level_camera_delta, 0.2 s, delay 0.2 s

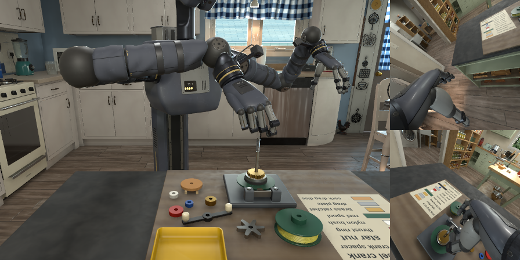R 154 182 587, 27 96 10, 37 -1 -93, 30, tips 16 16 107, 16 78 108, 7 43 74, -10 40 66, -21 39 59. L 498 132 1004, 0 100 0, -51 0 86, 96, tips 15 12 123, 21 -106 124, 4 -106 125, -13 -107 122, -28 -104 102. Base. Camera 344, 0 28 96, 100 0 0

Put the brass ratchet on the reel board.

R498504509501499499501t500500500i500500500m500500500r500500499l500500499 L500500499 B500500500
